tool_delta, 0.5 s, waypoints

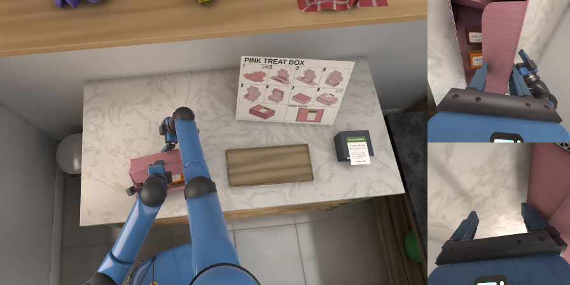R -213 1257 426, -45 89 -7, 14 -1 -99, 94. L -195 1119 262, -7 86 51, -12 -51 85, 47. Base. Camera 1292, 0 95 31, 100 0 0

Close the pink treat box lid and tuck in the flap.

L503457533500500500499 B500500500
